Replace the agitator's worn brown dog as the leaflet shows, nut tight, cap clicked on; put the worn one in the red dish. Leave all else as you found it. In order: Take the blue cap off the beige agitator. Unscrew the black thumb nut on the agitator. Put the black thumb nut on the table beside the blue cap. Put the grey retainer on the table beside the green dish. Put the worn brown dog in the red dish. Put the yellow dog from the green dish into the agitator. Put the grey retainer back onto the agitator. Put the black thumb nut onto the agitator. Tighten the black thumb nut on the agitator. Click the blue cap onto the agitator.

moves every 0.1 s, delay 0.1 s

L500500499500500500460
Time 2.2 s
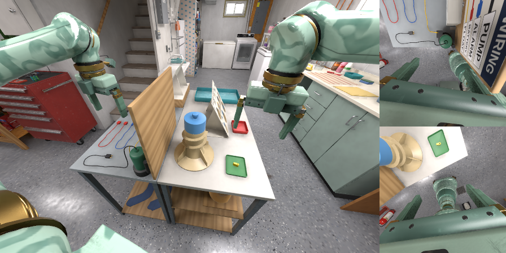C539 R548560318500600500593500463110e597505264 L431563345500600499593500463110e382526296 E522539

L500500499500500500460
R500499499 L500499500500500500460
L500499500500500500460
L500499499500500500460
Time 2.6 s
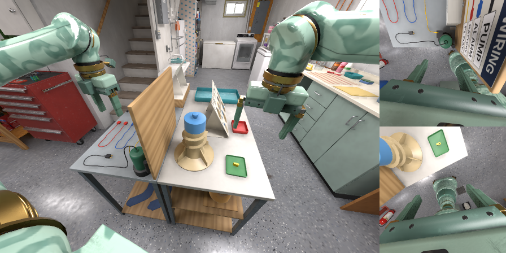C539 R548560318500600499593500463110e597505264 L431563345500600499593500463055e382526296 E522539

L500500499500500500460
hold
hold
hold
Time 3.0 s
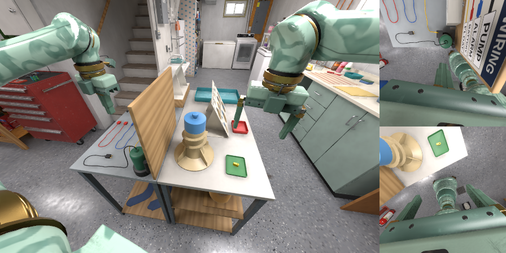C539 R548560318500600500593500463110e597505264 L431563345500600499593500463000e382526296 E522539

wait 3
B500499503
B501496509
B503491519
B504486529
B505482538
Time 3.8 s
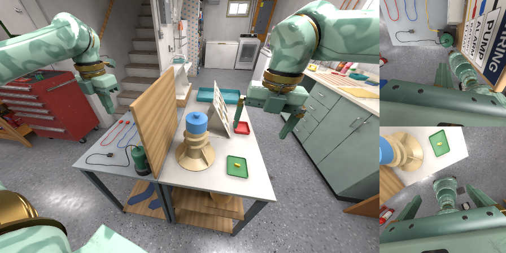C539 R548560318500600500593500463110e598505265 L431563345500600499593500463000e382526294 E522539

B507478547
B508475555
B509472563
B511469569
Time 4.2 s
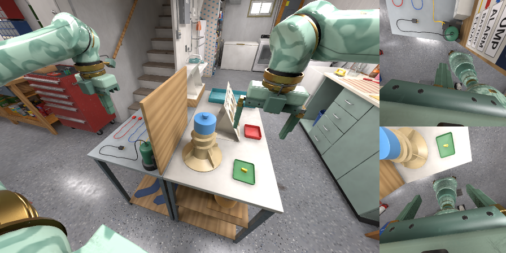C539 R548560318500600500593500463110e597505264 L431563345500600499593500463000e382526296 E522539

B512466574
B512464578
B513463581
B514461584
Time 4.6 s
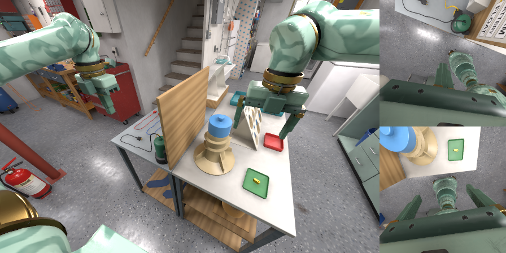C539 R548560318500600499593500463110e597505264 L431563345500600499593500463000e382526296 E522539

B513461584
B513462583
B513463582
B513464579
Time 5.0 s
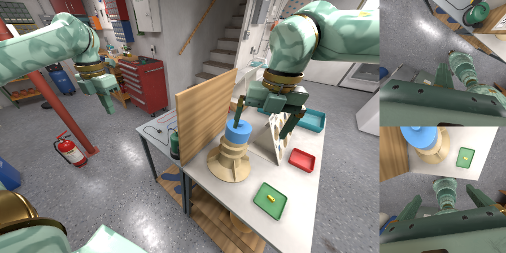C539 R548560318500600499593500463110e597505267 L430563345500600499593500463000e382526292 E522539

B512465576
B511468570
B510471563
B509474557
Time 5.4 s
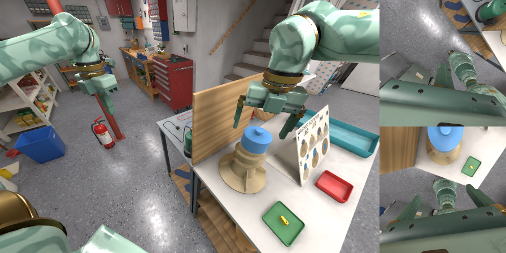C539 R548560318500600499593500463110e597505266 L430563345500600499593500463000e382526293 E522539

B507477549
B505481541
B504485532
B503490522
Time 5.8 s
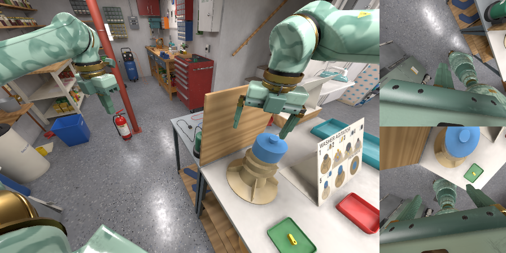C539 R548560318500600499593500463110e597505264 L430563345500600499593500463000e382526295 E522539

B502495512
hold
hold
hold
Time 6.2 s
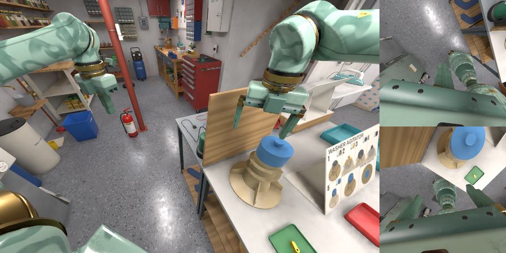C539 R548560318500600499593500463110e597505264 L431563345500600499593500463000e382526295 E522539

hold
hold
R500500500
hold
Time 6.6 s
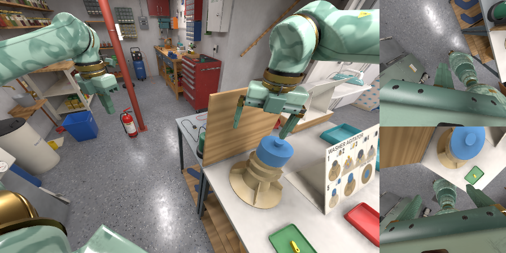C539 R548560318500600500593500463110e597505264 L431563345500600499593500463000e382526296 E522539

hold
E498500
E482501
E454501
E418503
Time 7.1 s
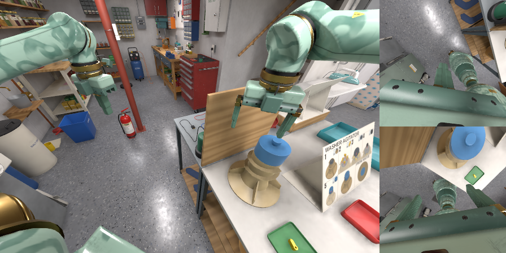C539 R547560319500600500594500465110e596505266 L429563344500600499593500464000e381526294 E521539

E388503
E371504
E371504
E388504
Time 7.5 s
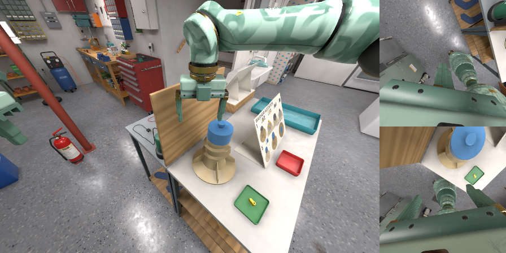C540 R501560330500600499599500511110e569505305 L384562299500600499599500511000e365526232 E494540

E418503
hold
hold
hold
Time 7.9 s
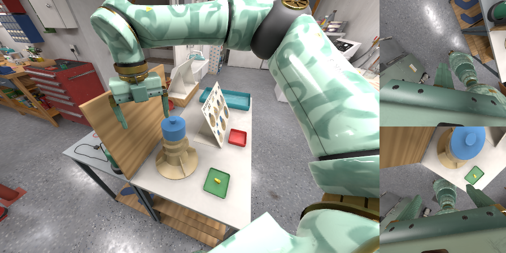C540 R468560325500600499590500543110e541505323 L368562257501600499590500543000e371526188 E475541

hold
hold
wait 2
R502501505500502500460 L504502502
R505502513500505500460 L509506506501499500500
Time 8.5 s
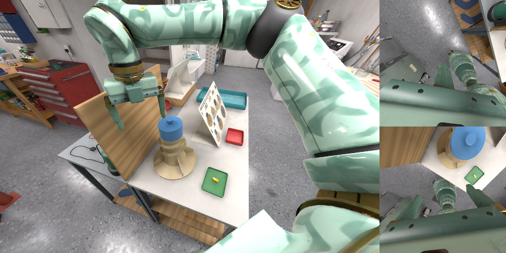C541 R466560324500600499589500545110e539505324 L368562254501600499589500545000e372526185 E474541

R509505525500512500460 L517513513502498499500
R513508536500519500478 L524518519503497498500
R516512546500529500500 L533525526504496498500
R518515551501535500500 L539529531505495497500
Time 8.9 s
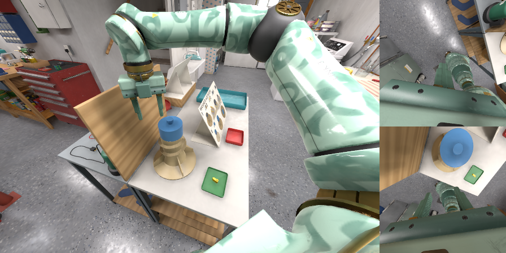C541 R470562336500600499597500525055e541507326 L375568260502600502588497548000e372525188 E474541

R517518549501535500500 L543533533506494496500
R515521544501531500500 L544533534507493495500
R511524532501523500500 L545533535508492494500
R507525520501515500500 L545533535509491494500e500500533
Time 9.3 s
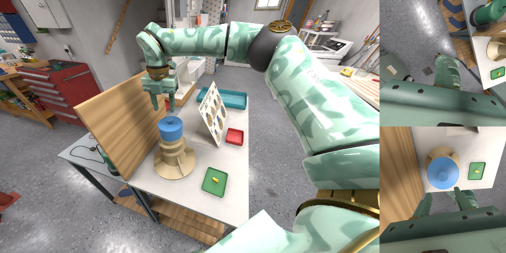C541 R476569354500600499598500482055e544513329 L390580272506599508584491554000e370524198 E474541

R504520509501507500500 L545533534509491493500e501502534
R502513503 L545533534509491493500e502506537
R500506500 L545533535509491492500e504509540
R500502499 L545533535508491492500e505513541
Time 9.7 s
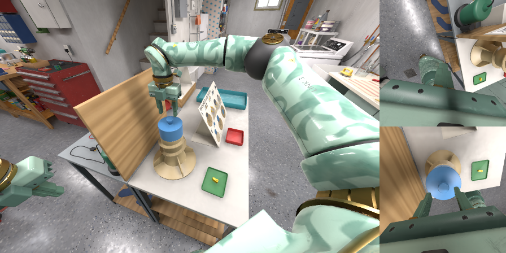C541 R478578359500600500595500469055e544518331 L411596289513597522573476564000e371525213 E474541

L545533535508491492500e508517544
L545533535508492491500
L544533534508492491500
L544532535508492492500
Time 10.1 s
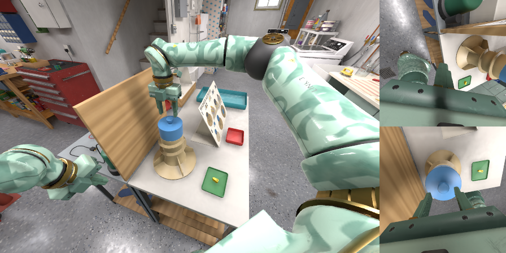C541 R478578359500600500595500469055e545518331 L429610304520592533561462569000e375531232 E474541

L544533534507492492500
L544534534506493492500
R500500500 L543534535506493493500
L541533534506494493500
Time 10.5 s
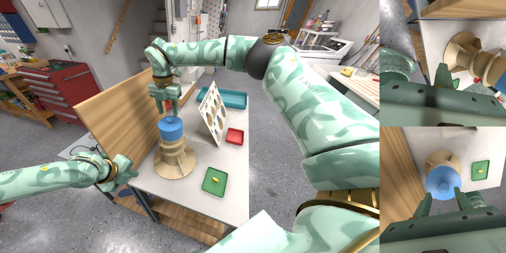C541 R478578359500600500595500469055e545518331 L445623316525587542551452571000e383545249 E474541

L536531531505495494500e531536523
L531529527504496496500
L522526522
L513523516501499499500
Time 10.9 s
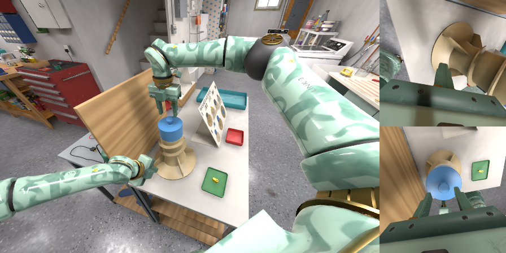C541 R478579359500600500595500469055e544518331 L461639331528583549541444572000e396561259 E474541

L506516511
L503510506
L501505503
hold
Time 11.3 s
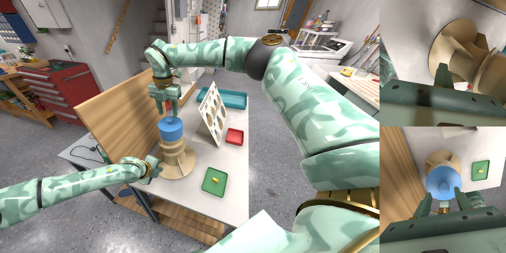C541 R478579359500600500595500469055e545518331 L464645335528582549541443572000e403566262 E474541

hold
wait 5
R502505499 L502502503
R503510498 L504505506
R502513499 L506506507
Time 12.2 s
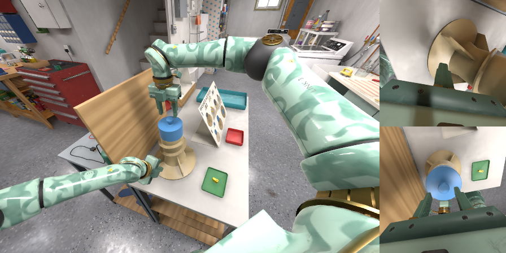C541 R478579359500600500595500469055e545519331 L464645336528582550541443571000e404567263 E474541

R501512499 L505506507501500500500
R500512499 L503508504
R500511499 L501511501
R500510500 L500511500
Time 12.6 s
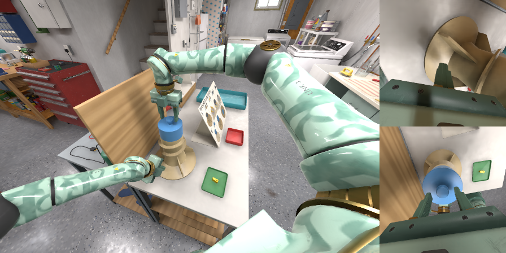C541 R478584359500600500595500469055e545522332 L466648338528582550541443571000e407569264 E474541

R501507500 L500511499
R500505500 L500509499e504503501
R500503499 L500508500
L500505500
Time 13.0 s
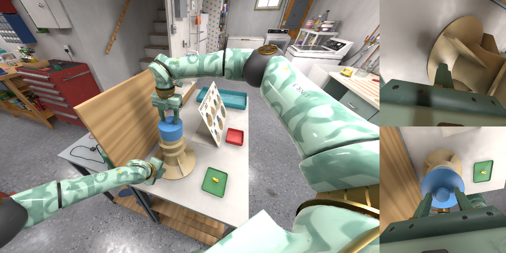C541 R478588359500600500595500469055e545524333 L466653338528582550541443571000e409572264 E474541

L500503499
hold
hold
R500500500500500500460
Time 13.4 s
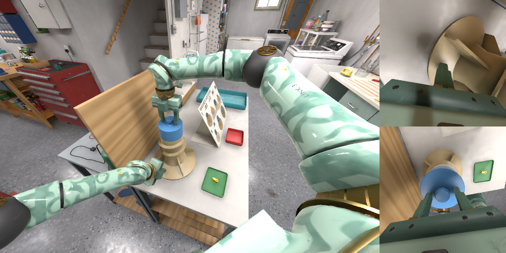C541 R478589359500600500595500469055e545524333 L466654339528582551541442571000e409573264 E474541

R500500500500500500460
R500499500500500500463
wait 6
R501498500
hold
hold
R500496500
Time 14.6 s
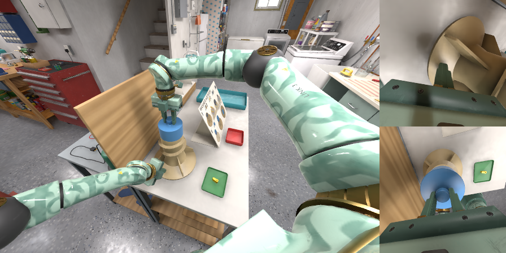C541 R478589359500600500595500469030e546524333 L466654339528582551541442571000e409573264 E474541

R500494500
R501493500
R500495500
R500495500
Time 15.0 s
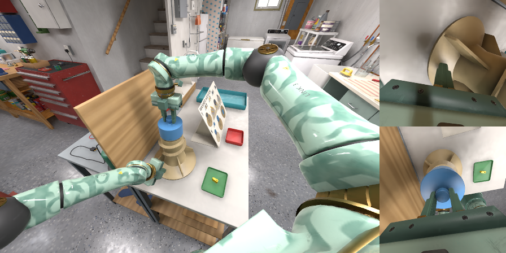C541 R478587359500600500595500469030e545523333 L466654339528582551541442571000e409573264 E474541

R500494499
R500491499
R500489500
R500486500
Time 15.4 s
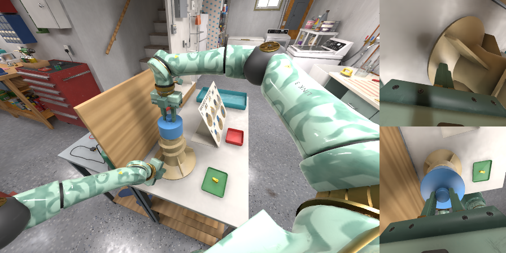C541 R478585359500600500595500469030e546522332 L466654339528582551541442571000e409573264 E474541

R500484500
R500480500
R500479500
R500481499
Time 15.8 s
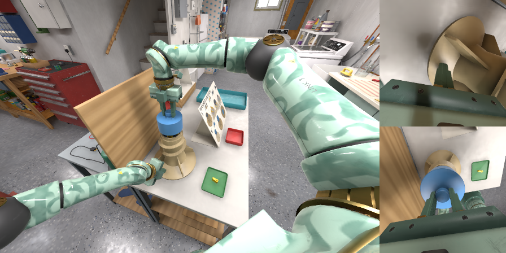C541 R478579359500600500595500469030e545518331 L466654339528582551541442571000e409573264 E474541

R500484499
R500488500
R500492500
R500496500
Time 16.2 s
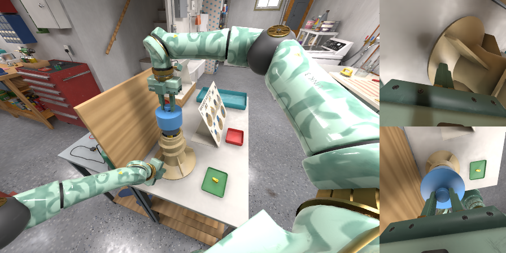C541 R478572359500600500595500469030e545515330 L466654339528582551541442571000e409573264 E474541

hold
hold
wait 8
R502494500500502500500
R504489499500504501500
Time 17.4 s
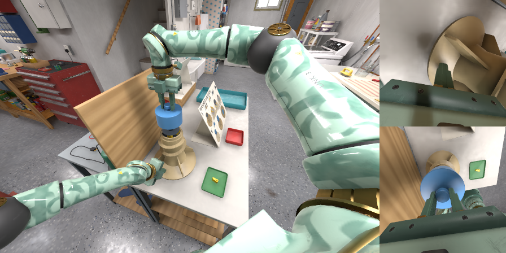C541 R478570359500600500595500469030e545514330 L466654339528582551541442571000e409573264 E474541

R513486499500507501500
R523488498500510500500
R537498498499515500500
R547510498499520500500
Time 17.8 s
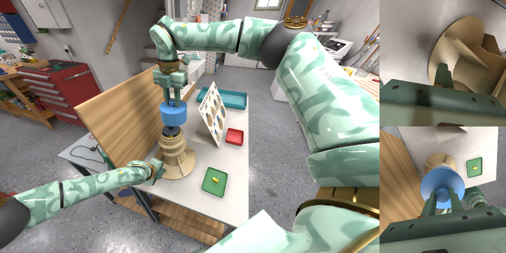C541 R484566359500600500591501460030e551512329 L466654339528581551541442571000e410573264 E474541

R553521497499526500500
R554527496499531499500
R553531496500534499500
R551534497500535500500
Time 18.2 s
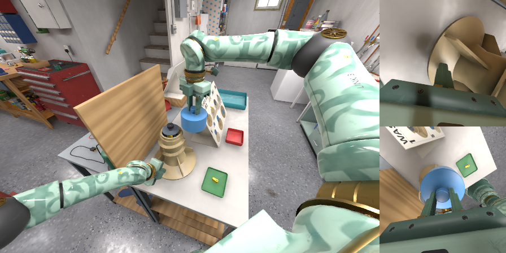C541 R504573358499600500571500430030e571516329 L466654339528582551541442571000e409572264 E474541

R548535497500536500500
R547536497499537500500
R546537497499537500500
R545538497499537500500
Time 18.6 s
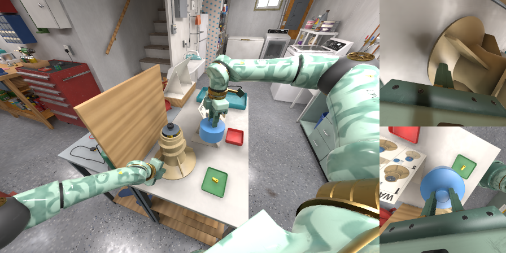C541 R525588357499600500527500404030e590526325 L466654339528582551541442571000e409572264 E474541

R544540497500537499500
R542541497500535499500
R540541497500533500500
R537541498500530500500
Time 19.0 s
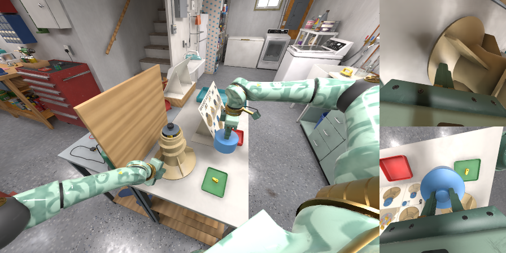C541 R546607356500600499468499405030e604536318 L466654339528582551541442571000e409572264 E474541

R533540498500526500500
R528538498501523500500
R523537498501519500500
R518535499500515500500
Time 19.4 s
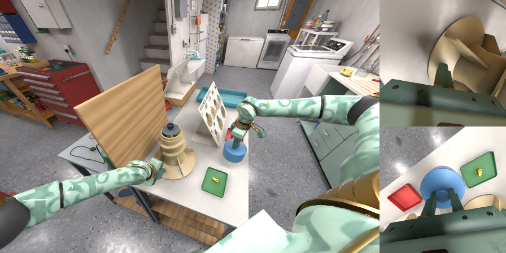C541 R558622355500600500438499421030e611542312 L466654339528582550541442571000e409572264 E474541

R511532499500510500500
R505529499500507500500
R502524499
R501519500
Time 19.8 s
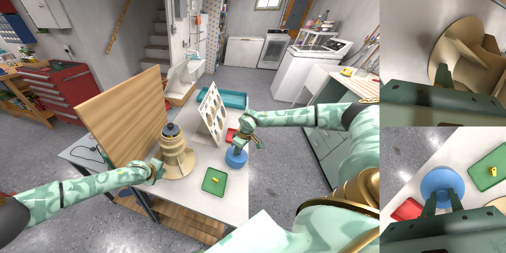C541 R563637355500600499426499433030e610546312 L466654339528582551541442571000e409573264 E474541

R500513500
R500508500
R500503500
R500503500
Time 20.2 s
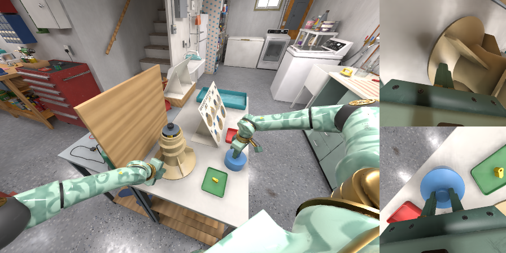C540 R563643355499600500425499433030e608548314 L466654339528582551541442571000e409573264 E474541

hold
hold
R500504500500500500519
hold
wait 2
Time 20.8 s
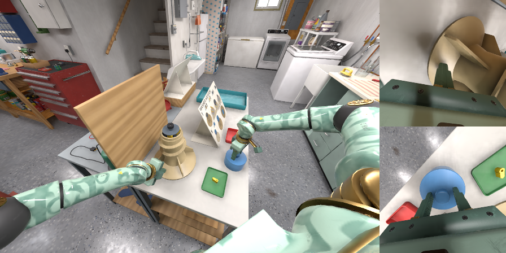C541 R563643355500600500425499433049e608548314 L466654339528582551541442571000e409573264 E474541

R500497500
R500492500500500500500
R499482500500501500500
R499471499500502500500
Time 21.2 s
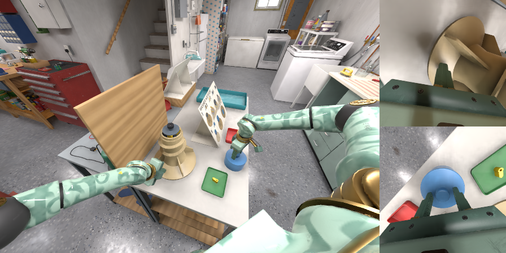C541 R563642355500600500425500433049e609548313 L466654339528582551541442571000e409573264 E474541

R494462500500507500500e506488495
R485456501500515500500e502487499
R473453502500524500500
R464454502499530500500
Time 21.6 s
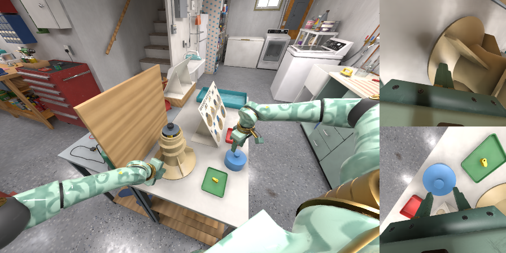C541 R559625355499600500416500446049e611543311 L466654339528582551541442571000e409572264 E474541

R458457502499534500500
R457463502499536500500
R456466503500538500500
R455468503500539500500
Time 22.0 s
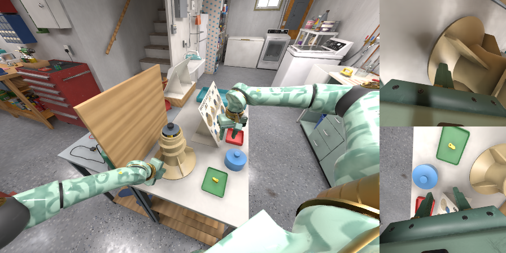C541 R545609356500600500401500486049e605539317 L466654339528582551541442571000e409572264 E474541

R454471502500540500500e467487521
R454473502499540500500
R454474503500540500500
R453475503500539501500
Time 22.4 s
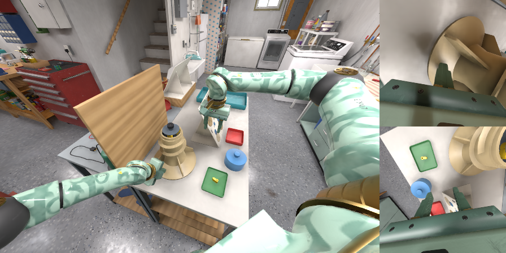C541 R523595357500600500413500549049e591534326 L466654339528582551541442571000e409572264 E474541

R451476502500538501500
R449477502500538500500
R448479503500536500500
R448482503500533500500
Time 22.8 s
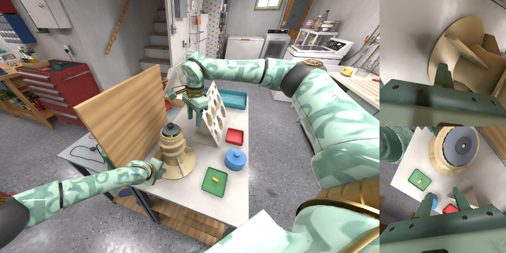C541 R505587358500600500446500584049e573531332 L466654339528582551541442571000e409572264 E474541

R451488503500528501500
R456494502501522501500
R467502502501515500500
R479510502501510500500
